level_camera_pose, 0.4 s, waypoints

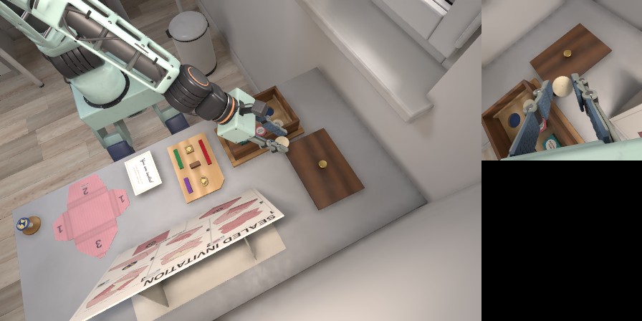R 41 607 311, 63 78 0, -2 1 -100, 36. Base. Camera 748, -9 92 39, 100 9 0
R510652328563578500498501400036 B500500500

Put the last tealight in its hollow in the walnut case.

R509650337561576521529503404032
